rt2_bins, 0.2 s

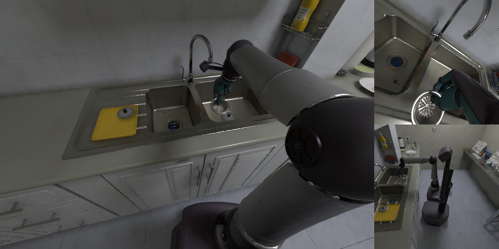R 518 36 942, -21 -1 -98, 98 8 -21, 0, tips 16 38 125, 22 49 121, 4 50 122, -10 40 66, -21 39 60. Base. Head 2 48. Camera 20 156 1335, 67 2 -74, 4 -100 0

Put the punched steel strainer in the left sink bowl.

0 137 165 127 129 126 147 254 128 128 128 128 128 128 128 128 128 128 128 128 128 128 128 128 128 128 128 128
